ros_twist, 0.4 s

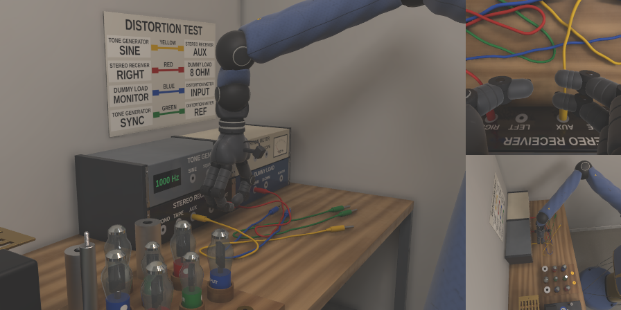R 790 -224 65, 3 0 -100, -16 99 -1, 24, tips 0 -24 159, 15 22 160, -15 22 160. Base. Camera -6 528 403, 71 -68 -19, -69 -72 0

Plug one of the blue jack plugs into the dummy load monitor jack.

twist: {linear: {x: -0.042, y: -0.193, z: 0.020}, angular: {x: 0.02, y: 0.01, z: -1.21}}
gripper: {position: 0.023}
thumb: {thumb_x: 0.000, thumb_y: 0.000, thumb_z: 0.000}
index: {index_x: 0.000, index_y: 0.000, index_z: 0.000}
middle: {middle_x: 0.000, middle_y: 0.000, middle_z: 0.000}
cmd_vel: {linear: {x: 0.000, y: 0.000}, angular: {z: 0.000}}
